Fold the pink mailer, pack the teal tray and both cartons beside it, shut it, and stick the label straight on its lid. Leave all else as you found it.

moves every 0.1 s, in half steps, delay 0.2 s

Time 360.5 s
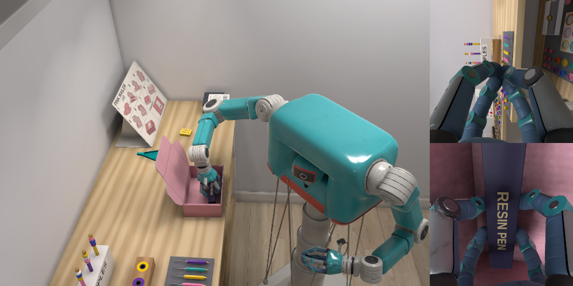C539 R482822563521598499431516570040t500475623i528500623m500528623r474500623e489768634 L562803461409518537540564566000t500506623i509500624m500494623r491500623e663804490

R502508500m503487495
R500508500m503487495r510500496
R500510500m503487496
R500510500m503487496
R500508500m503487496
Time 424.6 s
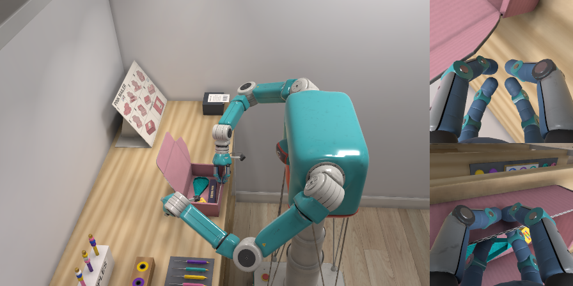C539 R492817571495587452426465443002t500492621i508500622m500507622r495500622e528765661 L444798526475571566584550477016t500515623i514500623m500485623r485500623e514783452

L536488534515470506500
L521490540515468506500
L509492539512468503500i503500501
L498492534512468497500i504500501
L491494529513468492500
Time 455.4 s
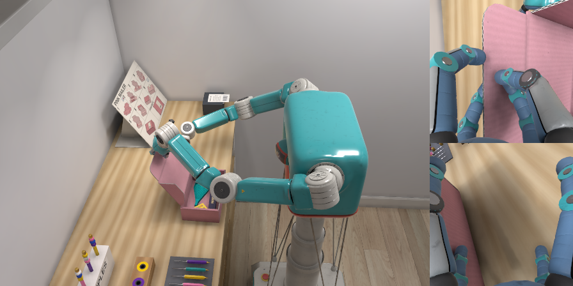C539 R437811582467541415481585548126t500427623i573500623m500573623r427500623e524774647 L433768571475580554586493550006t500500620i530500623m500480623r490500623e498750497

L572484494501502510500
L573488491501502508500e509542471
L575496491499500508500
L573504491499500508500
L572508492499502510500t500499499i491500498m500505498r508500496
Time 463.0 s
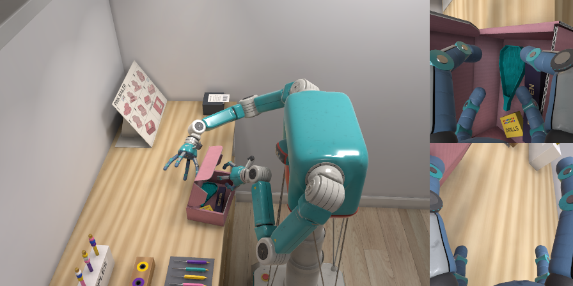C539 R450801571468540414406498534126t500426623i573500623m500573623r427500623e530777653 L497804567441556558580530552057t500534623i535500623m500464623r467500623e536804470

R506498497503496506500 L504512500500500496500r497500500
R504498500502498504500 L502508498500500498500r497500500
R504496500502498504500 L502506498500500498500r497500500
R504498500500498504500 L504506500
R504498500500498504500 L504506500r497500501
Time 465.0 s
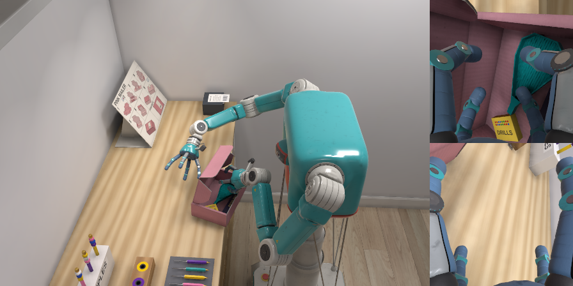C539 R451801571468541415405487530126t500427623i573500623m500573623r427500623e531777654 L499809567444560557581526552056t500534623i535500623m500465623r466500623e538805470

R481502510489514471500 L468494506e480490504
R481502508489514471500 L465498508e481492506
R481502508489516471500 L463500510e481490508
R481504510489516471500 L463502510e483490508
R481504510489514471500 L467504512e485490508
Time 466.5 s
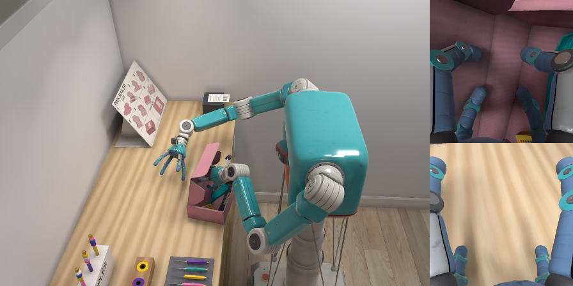C539 R436805578466540415442562552126t500427623i573500623m500573623r427500623e522774645 L476810571438561550575526561055t500534623i535500623m500466623r466500623e529799478

L472496501500488500500m500498500e489490513
L472496501500488500500
L474496501500490500500
L474496501500490502500m500498501
L474496501500490502500
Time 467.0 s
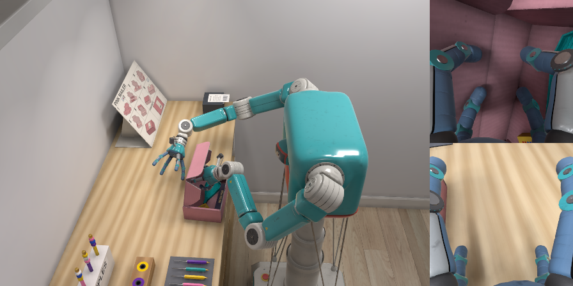C539 R435805578466541415444564553126t500427623i573500623m500573623r427500623e522774645 L467810572433561543568526569055t500534623i535500623m500466623r466500623e527797483

L486498502500494500500
hold
hold
L515486490501514508500t500496500i496500500m500505500r503500501
L528476483500526514500t500488500i488500500m500513499r511500500
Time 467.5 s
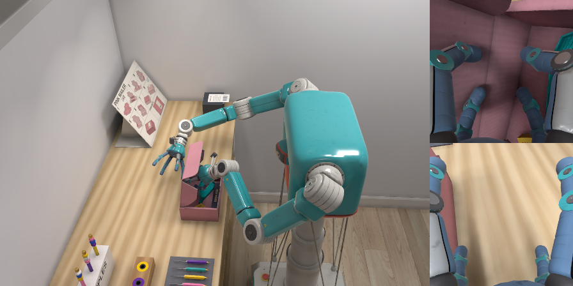C539 R435805578466541415444564553126t500427623i573500623m500573623r427500623e522774645 L462810572430560539563526573056t500534623i535500623m500465624r466500623e526796486

L534476480500532516500t500488500i488500500m500513499r511500500
L539476485500530514500t500489500i488500500m500513500r512500500e493500438
R504496500500498502500 L549478488501522512500t500496498i493500498m500507498r507500498
R506494497500496504500 L561478491503516510500t500486493i480500490m500521490r521500490
R508494497503496506500 L582478494505512507500t500498500i497500499m500503499r503500499
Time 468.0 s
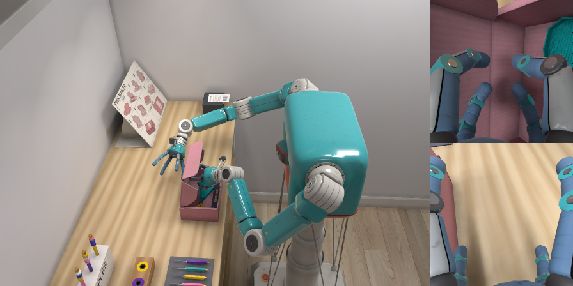C539 R435805578466541415444564553126t500427623i573500623m500573623r427500623e522774645 L469805569434553554574534558032t500522623i524500623m500477623r476500623e525797473

R508494497503496506500 L594480497505510505500t500491497i487500495m500513495r512500495e538524481
R506496497503496506500 L598490498507510507500t500505504i507500505m500492505r493500505e544524481
R505494495503496506500 L594504497507508507500t500498499i497500499m500504499r504500499e552528480
R505494495501496506500 L574538499505506509500t500506503i508500504m500491504r492500504e561528475
R506494497501496506500 L552570500505506509500e563524470
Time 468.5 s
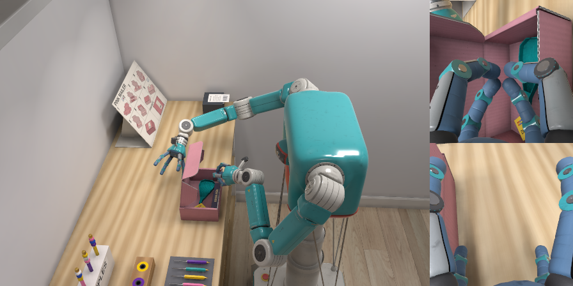C539 R436805578468541415439560552126t500427623i573500623m500573623r427500623e522774646 L491800567437545564578537551010t500513620i511500619m500490619r489500619e534803466

R506496497502496504500 L528570501503506508500t500504502r494500503e550518476
R506496497502496504500 L512554503503504506500m500497501e531510486
R506494497503496506500 L496536504
R506494497503496506500 L484520504
L478510503
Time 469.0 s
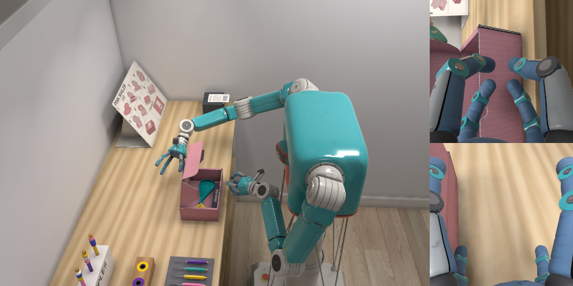C539 R438804577469541414435556550126t500427623i573500623m500573623r427500623e523774646 L503815567437537568577541549024t500519623i518500623m500482623r482500623e548808461

R502496500500498502500 L478508503
R506494497503496508500 L486504502
R509492493504492516500
R511490493506490519500e505498509
R513490492507490521500
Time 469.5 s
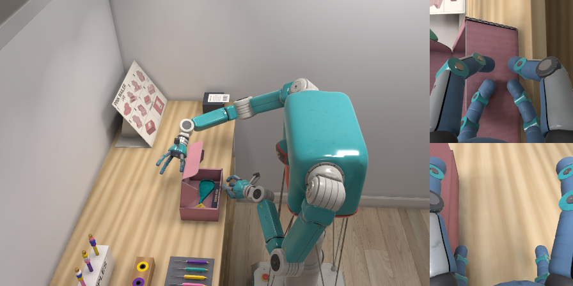C539 R439803576470541414430552549126t500427623i573500623m500573623r427500623e523774646 L499819568437537568577541548024t500519623i518500623m500482623r481500623e546808461

R511490493507492521500
R511492493508492519500
R513492494508490519500
R513494494506490519500
R513494494506490519500
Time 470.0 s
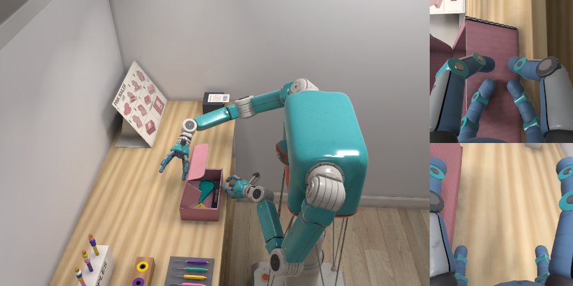C539 R441801574469540414418534546126t500428623i573500623m500573623r427500623e524774649 L498819568437537568577541548024t500519623i518500623m500482623r481500623e546808461

R513496494506492519500
R509496495503494512500t500499500
R506498497502498504500
Rt500497499
hold
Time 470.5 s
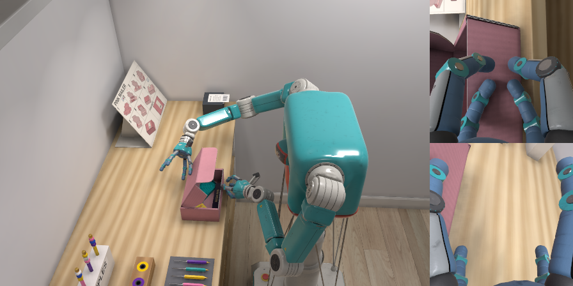C539 R444800573469540414410519540126t500429624i573500623m500573623r427500623e526775650 L499819568437537568577541549024t500519623i518500623m500482623r481500623e546808461

R504502498500498502500t500496498
R512502497503496508500 Lm500499501
R519504494506494513500
R523508493508492515500t500494498 Lm500498501
R521508493508490517500 L498498500m500496501
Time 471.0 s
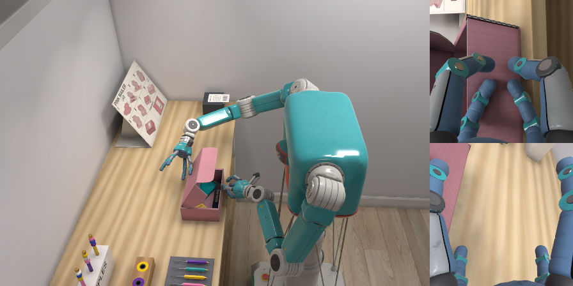C539 R444800573469540414410516540126t500430624i573500623m500573623r427500623e526775650 L499819568437537568577541549023t500519623i518500623m500483623r481500623e546808461

R521512493510490517500t500490496 Lm500495501
R516500496508492517500t500493497 Lm500494502
R512502497505494511500 Lm500493502
Rt500492497
Lm500492502
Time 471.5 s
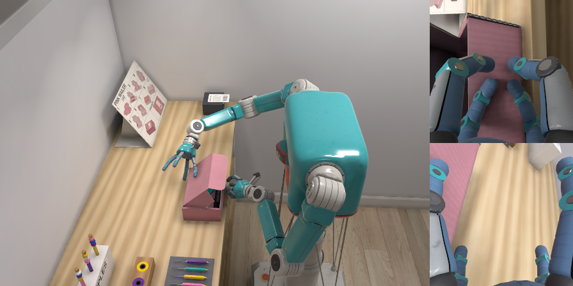C539 R448800571469540414406501535126t500429624i573500623m500573623r427500623e529777652 L499819568437537568577541549021t500519623i518500623m500485622r481500623e547808461

hold
Lm500492502
L502496500t500504500i504500500m500487502r496500500
L520486498504506500500t500512500i513500500m500477501r487500500
Rt500494497 L542470495508514499500t500515500i516500500m500471500r485500500e499494474
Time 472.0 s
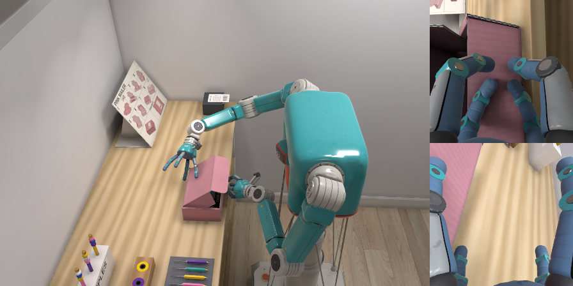C539 R449801571468540414406499534126t500427623i573500623m500573623r427500623e529777652 L499819568437537568577541549022t500519623i518500623m500483622r481500623e547808461

L554452496509516495500m500475499r488500500e491490473
Rt500498499 L554436498509514491500i507500500m500492499e482490484
Rt500500499 L542422501504510485500m500505500e472490501
Rt500501500 L529416503500506482500m500510500e462488521
L514420502500502482500e459486529
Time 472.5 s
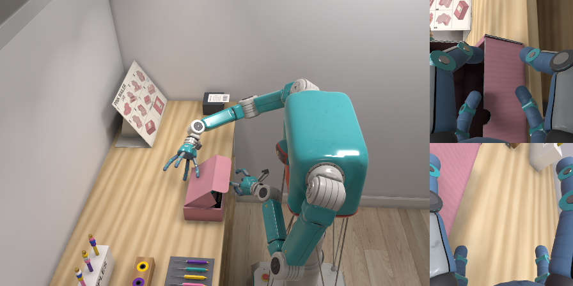C539 R449801571469540414406499533126t500423621i573500623m500573623r427500623e529777652 L510809568446535576583535543066t500534623i534500623m500455623r467500623e545807456

Rt500502501 L502432504500500486500e461486531
Rt500502501 L484452504499498492500
Rt500502501 L470470506496496496500
R502498500t500502501 L464482504496494500500m500501500
L466486504
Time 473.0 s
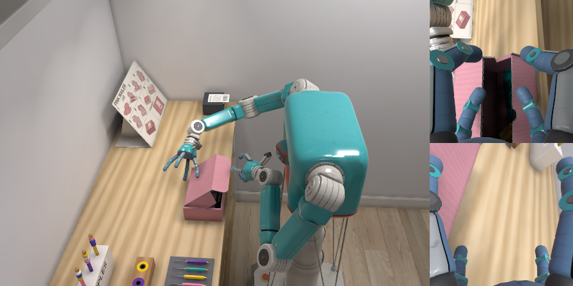C539 R449801571469541414406499533126t500425622i573500623m500573623r427500623e529777652 L512791568453541578588524541057t500535623i535500623m500464623r466500623e535803463

Rt500501501 L480490502498498500500
hold
hold
hold
L500508504496498504500
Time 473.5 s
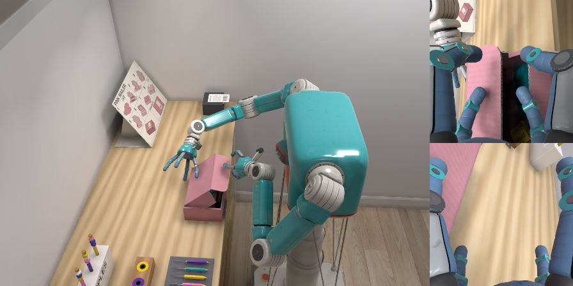C539 R449801571469541414406499533126t500428624i573500623m500573623r427500623e529777652 L505788569451544575587524543056t500535623i535500623m500465623r466500623e531801466

Rt500499499 L501520508493494507500
L499522508493492505500
Rt500498499 L495522505492490503500e505504511
L491522505492490503500
L486522504492490501500
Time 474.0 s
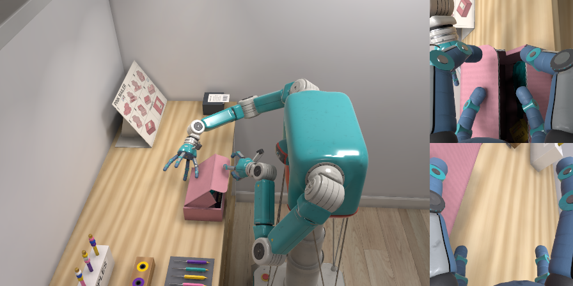C539 R449801571469541414406499533126t500428623i573500623m500573623r427500623e529777652 L505792570446545571584529545056t500535623i535500623m500465623r466500623e532802468

L484520504494490499500
L482518504494490499500m500499501
Rt500501500 L480516504494492497500
L478514505494494497500m500497501
Rt500499500 L476512505496494498500m500496501
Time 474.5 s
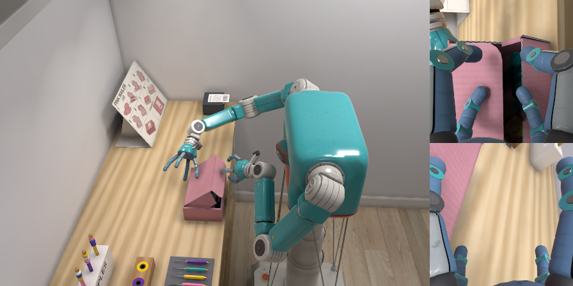C539 R449801571469541414406499533126t500427623i573500623m500573623r427500623e529777652 L501798571440549563580533551054t500535623i535500623m500468622r466500623e533803472

L478510503496494498500m500495501
L486506502m500494502
hold
Rt500498499r501500501 Lm500493502
Rt500497499 Lm500492501
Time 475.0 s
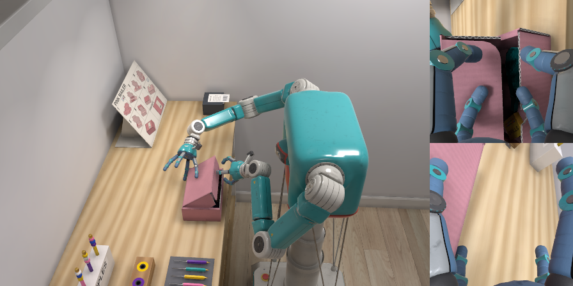C539 R449801571469541414406499533126t500428624i573500623m500573623r427500623e529777652 L496801572437553557578534553053t500535623i535500623m500469622r466500623e533802475

L500498500500498498500
R504496498500496504500 L502500502500496498500m500492501
R507496493503490508500t500497498 L504502504500494496500m500492501e501500510
R509496493503490508500t500496498 L506504503499496494500m500492501
R508498497503494508500 L504506502501498494500
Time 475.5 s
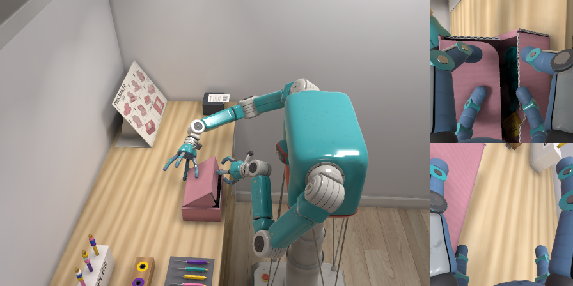C539 R449800571470540413405497531126t500429624i573500623m500573623r428500624e529777652 L496802573437554556577533555055t500535623i535500623m500466623r466500623e533802476

R508500497503496508500t500494497r499500499 L504510500501500492500
R508502499503496510500t500493497 L504512500499500492500
R510502499505494509500 L504514500499500494500
R510502499505494509500t500493497 L504514500499500494500
R510500499503494512500t500492497 L504512500
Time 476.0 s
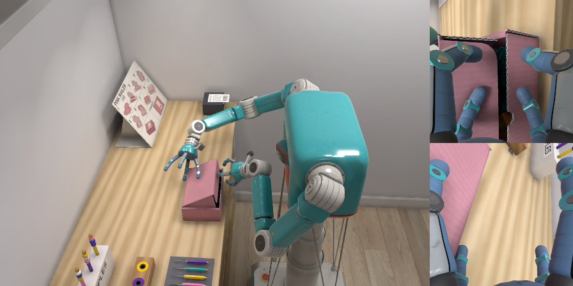C539 R451800570471540413404489526126t500430624i573500623m500573623r427500623e529778652 L498805573440558554578529556056t500535623i535500623m500465623r466500623e534803477

R508502499503496510500t500492497 L502510500
R506502499503496508500t500492497 L502508498500500498500
R506502499503496506500t500492497 L500504498
R506502501
Rt500492497 L498498500
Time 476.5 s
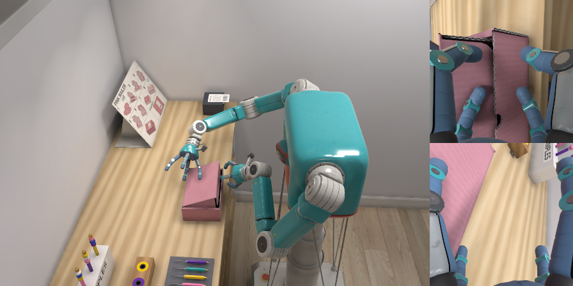C539 R452800569472540413404481523126t500428623i573500623m500573623r427500623e530778652 L499809573441560554579526556056t500535623i535500623m500466623r466500623e536804477

hold
hold
R504502500503500506500 L498496500502502500500
R506502499503500510500t500492496 L500494500
R510504499504498516500t500493496 L506490499
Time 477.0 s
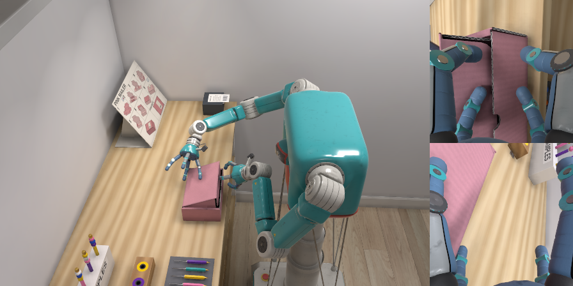C539 R452800569471540413405480522126t500427624i573500623m500573623r427500623e530778652 L499809573441561554579526556055t500535623i535500623m500466623r466500623e536804477

R510506499502498520500 L512486499
R510506501503500524500e519512510 L511478495
R512506501503500528500 L511470487
R512504501505498528500 L506456467e486494484
R510502501503498528500t500496498 L504444449m500502500e481492472
